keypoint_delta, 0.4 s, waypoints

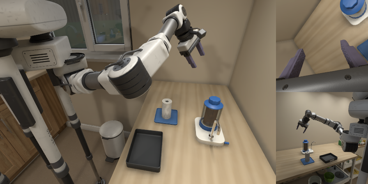R 270 211 642, 54 83 8, -62 46 -64, 75. Base. Camera 555, -3 50 86, 100 6 0

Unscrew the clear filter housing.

R536516469489526461441512525 B500500500
